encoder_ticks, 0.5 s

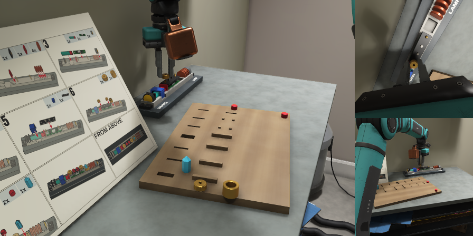R joints 21 26 78 0 76 -167, 847 -310 80, -1 0 -100, -56 -83 0, 20. Camera 218 395 358, 58 -71 -40, -77 -64 1
2292,2341,2937,2046,2914,147,20

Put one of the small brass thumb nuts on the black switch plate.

2292,2342,2939,2046,2911,147,16
